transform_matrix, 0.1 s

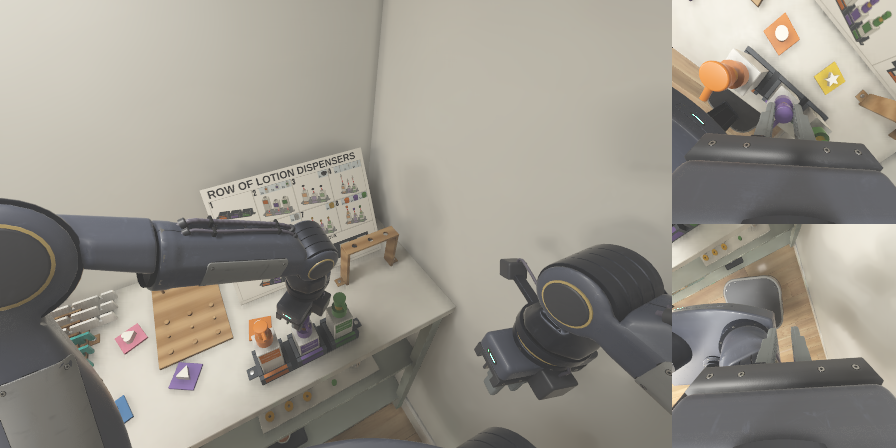R 169 -270 240, 0 0 -100, 0 -100 0, 20. L 380 -3 129, 9 12 -99, 80 -60 0, 25. Base. Camera 52 -15 698, 71 -12 -69, -17 -98 0
right matrix: 1.000 -0.004 -0.001 0.169 -0.004 -1.000 -0.001 -0.270 -0.001 0.001 -1.000 0.240; gripper: 0.020
left matrix: 0.598 0.797 0.089 0.380 0.788 -0.605 0.117 -0.003 0.147 0.000 -0.989 0.129; gripper: 0.025
base: 0.000 0.000 0.000

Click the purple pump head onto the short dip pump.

right matrix: 1.000 -0.004 -0.001 0.169 -0.004 -1.000 -0.002 -0.271 -0.001 0.002 -1.000 0.240
left matrix: 0.598 0.797 0.090 0.381 0.788 -0.604 0.117 -0.003 0.148 0.001 -0.989 0.126; gripper: 0.037
